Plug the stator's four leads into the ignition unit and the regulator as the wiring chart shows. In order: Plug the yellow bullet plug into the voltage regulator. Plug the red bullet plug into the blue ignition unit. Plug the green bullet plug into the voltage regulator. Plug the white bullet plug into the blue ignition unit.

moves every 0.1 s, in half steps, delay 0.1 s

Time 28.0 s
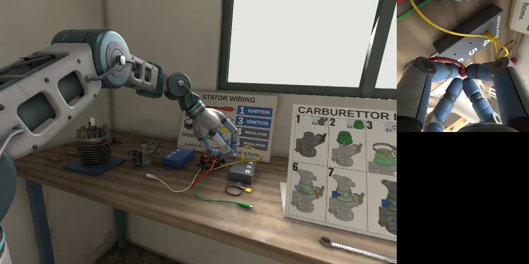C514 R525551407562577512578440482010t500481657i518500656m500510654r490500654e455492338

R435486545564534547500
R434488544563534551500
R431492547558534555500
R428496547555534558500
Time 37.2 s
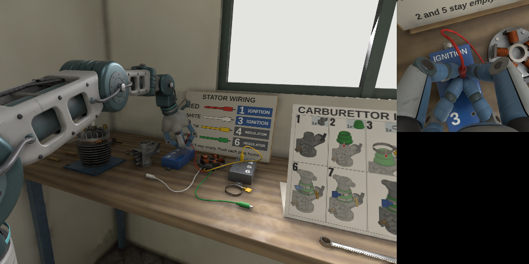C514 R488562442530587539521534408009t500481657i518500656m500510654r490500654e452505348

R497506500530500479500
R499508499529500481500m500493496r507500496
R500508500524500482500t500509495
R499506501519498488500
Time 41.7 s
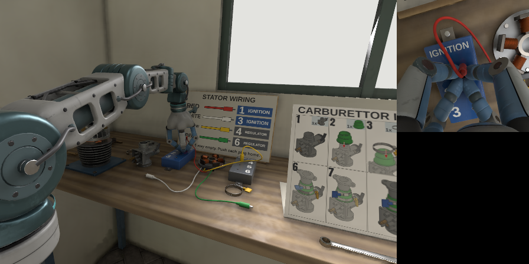C514 R488565442511598515516513402008t500482656i516500655m500509653r491500653e459504364

hold
hold
R501496499t500515492i478500487m500484489r516500489
R501498499t500506497i490500495m500497497r504500497
Rt500495501i505500501m500512503r488500503
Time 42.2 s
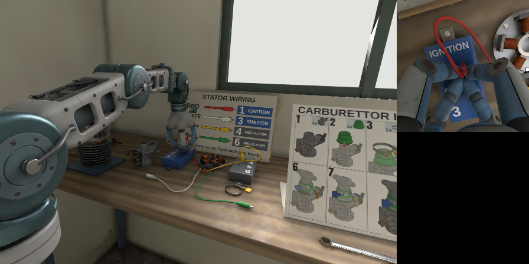C514 R488565442511598515516513402008t500482656i516500655m500509653r491500653e459504364

R501494499t500492501i509500502m500516504r484500504
R500488500t500488501i514500502m500518504r482500504
R500478500t500491501i512500501m500511502r489500502
R496462496503500497500t500488501i514500501m500514501r486500501
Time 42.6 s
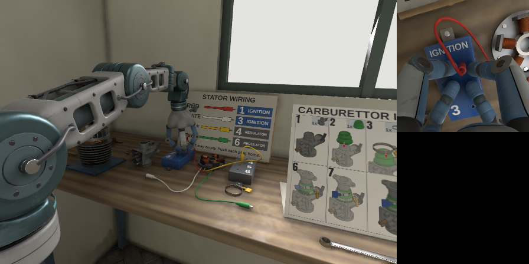C514 R488563441511598515516513402035t500472657i527500657m500525657r475500657e459503364

R495446491511500492500t500492500i509500500r490500500
R488446484524500482500t500495500i505500500
R485456478537500472500e458448396
R481464474539500471500e453444390
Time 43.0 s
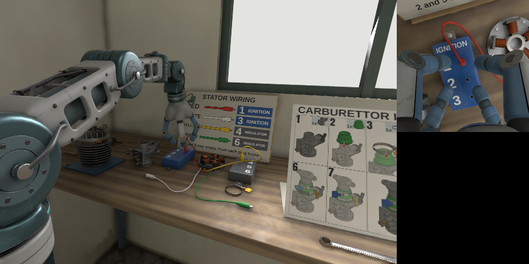C514 R487553440520594527518524405054t500463658i537500658m500536658r464500658e454494350

R479468473534500475500
R483480480523500483500
hold
R497500500501500499500
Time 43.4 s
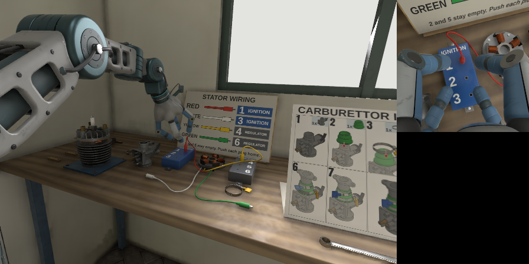C514 R484547435533582546523541412055t500463658i537500658m500537658r463500657e447488336

hold
hold
R505498487496496496500
R512494466489490491500
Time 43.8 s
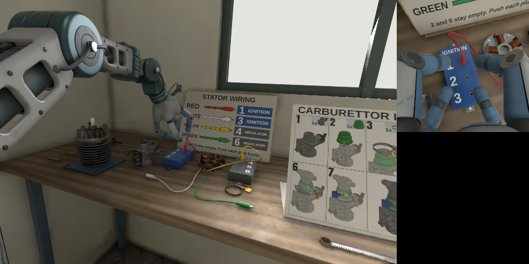C514 R484547435534582546523540412055t500463658i537500658m500537658r463500657e446488335

R522488440478478485500
R530484421465466478500
R536486416457456475500
R536490419451452475500
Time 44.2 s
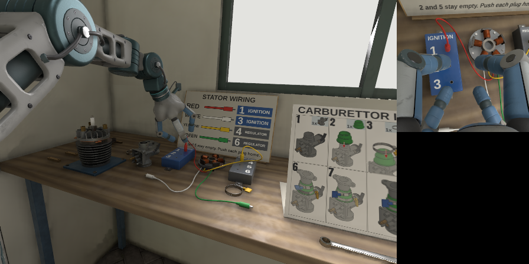C514 R488545424536584539540524412055t500463658i537500658m500537658r463500657e447483330

R538496424450450476500
R540500432448448478500
R542504434447448479500
R544508439445448483500
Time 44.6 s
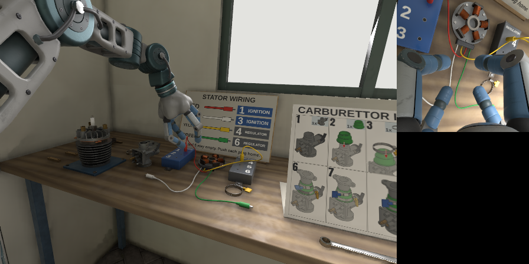C514 R498544405541589521574480436055t500463658i537500658m500537658r463500657e449476327

R548512443445450486500
R552514445445450489500
R555518445445448492500
R556522443442448495500
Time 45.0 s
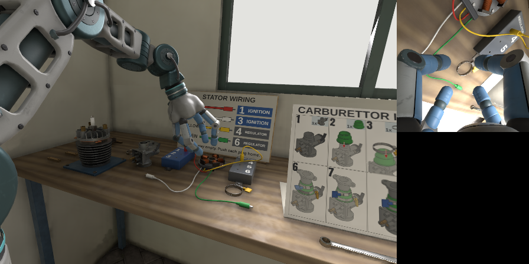C514 R508547392546589502588456481055t500463658i537500658m500537658r463500657e452474331

R559528438444450496500
R562534432445452500500
R561536431455462502500
R551536437469474502500e524516496
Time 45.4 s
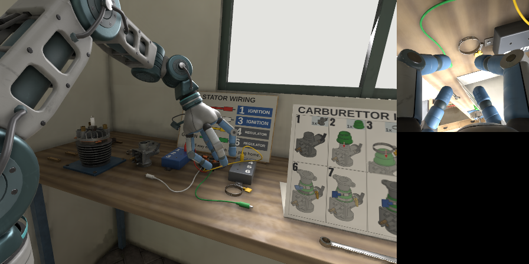C514 R520552380549586487585455526055t500463658i537500658m500537658r463500657e456475334

R539532448482486501500
R528524462
R515516481
R504506493
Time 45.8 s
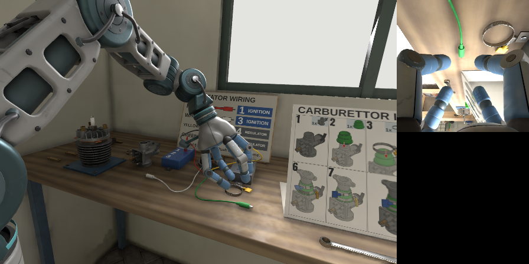C514 R529559368550584479582462544055t500463658i537500658m500537658r463500657e461477332

hold
hold
R500502500500500497500t500502500i498500500m500498500r501500500
R504510499496500490500t500511500i494500500m500490500r510500500
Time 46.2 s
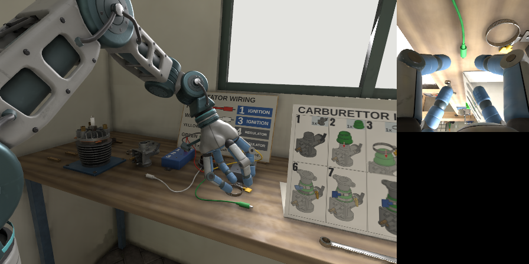C514 R530559368551584479581461544055t500463658i537500658m500537658r463500657e461477331

R509520497492500483500t500506500m500495500
R511528497489500474500t500506500i494500500m500495500r505500500
R511530497488500470500t500503500i494500500m500496500r504500500
R511532497489500471500t500503499i497500499m500496499r503500499
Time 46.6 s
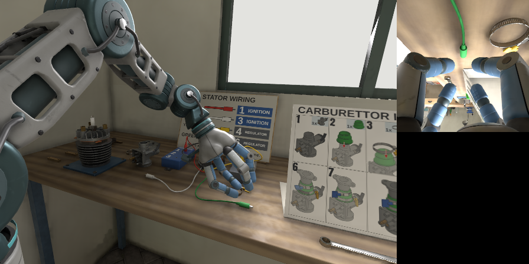C514 R532564367562574475575453546041t500471658i530500658m500530658r471500658e460481336

R511532497492500477500t500507498i492500497m500491497r509500497
R511528495t500501500i498500500m500498500r501500500
R507524496499500496500t500502501i497500501m500497501r502500501
R504522496t500501500i498500500m500498500r502500500
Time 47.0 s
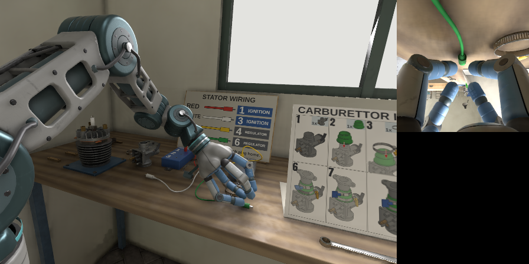C514 R535570366571564471569446548031t500475657i525500657m500525657r476500657e459488343

R500520500t500504500i497500501m500497501r503500501
R497518503t500502499i498500499m500498499r502500499
R494516503t500505498i493500497m500493497r506500497
R496514504499498501500t500507497i489500495m500487494r513500494
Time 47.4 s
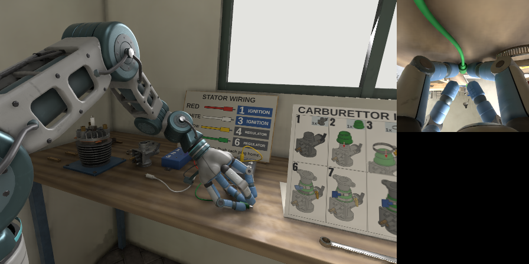C514 R535573366571564471569445547022t500480656i519500655m500521656r479500656e460490344

R497512503t500508497i489500495m500486494r513500494
Rm500491496
hold
Ri490500496
hold
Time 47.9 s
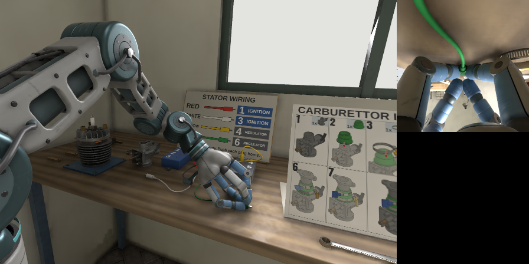C514 R534573366571564472569445548010t500482655i517500655m500511652r489500652e459489344

hold
R500500503
R500486503
R500466508501500499500
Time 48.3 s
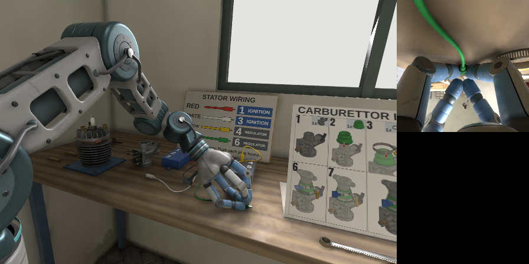C514 R534573366571564472568446549010t500482656i517500655m500511652r489500652e459489344

R503450514507500496500t500504499i494500497m500500501r500500501
R505446531516500493500t500502500i498500499m500504503r496500503e493484487
R509450547521500491500
R511464564526500489500i497500499m500502501r498500501
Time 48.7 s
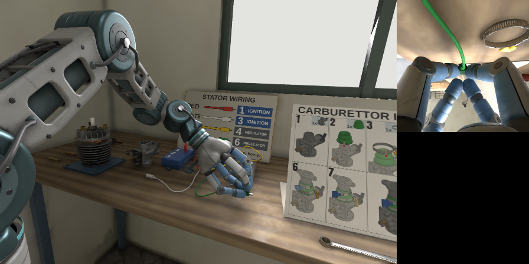C514 R535564370573564475567441546013t500481657i517500656m500512654r488500653e458486342

R511482575526498489500
R511496575521498491500t500504498i495500498m500499499r501500499
R513502568517498492500t500505498i493500497m500497499r503500499
R510512557511498495500t500504499i495500498m500499500r501500500
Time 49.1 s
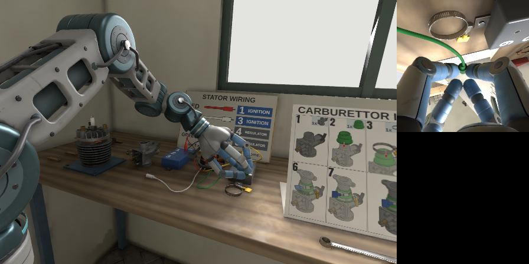C514 R537559387578562488562429533014t500481657i518500656m500514654r486500654e458488347

R508516545i496500499r500500501
R505518531
R504520518i495500498
R501518510t500504498r501500500
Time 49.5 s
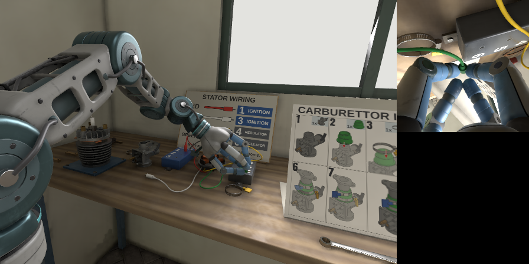C514 R539563396579561490561427531013t500481657i518500657m500513654r487500655e459492353

R500514506
R500514503t500504498i494500497m500499499r502500499
R500516503t500504498i493500497m500498499
Rt500501500i495500498m500501501r499500500
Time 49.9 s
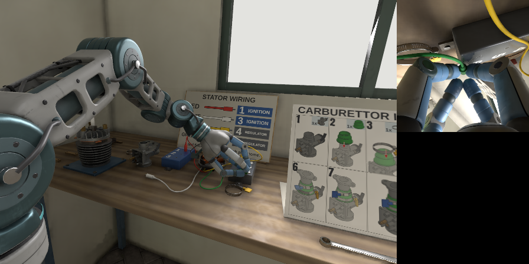C514 R539564396579560490560426531011t500483656i519500657m500513654r487500655e459493354

Rt500497501i499500500m500506502r494500502
Rt500495502i503500501m500509503r491500503
Rt500494502i503500501
Rt500494502i503500501
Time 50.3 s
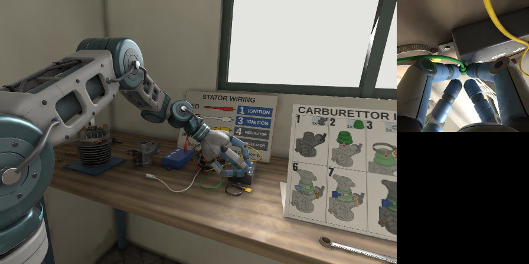C514 R539565397579561491560426530019t500481657i520500657m500519656r482500656e459494354

Rt500497501i504500502
R499510499499500501500i506500502
Ri505500502m500496501r504500500
R500510497t500501499i504500502
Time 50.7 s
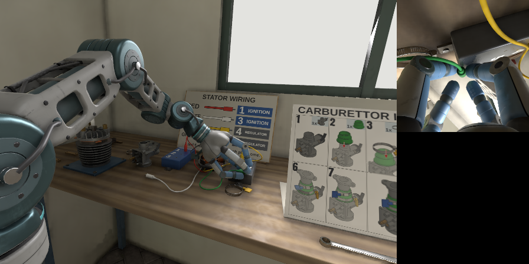C514 R539565397579560491560426530026t500476658i518500656m500521657r479500657e459494354

Rm500496500r504500500
Rt500506498i498500500m500496497r504500498
Rt500510496i493500497m500491494r509500495
R500508494t500512495i489500495m500488493r512500493
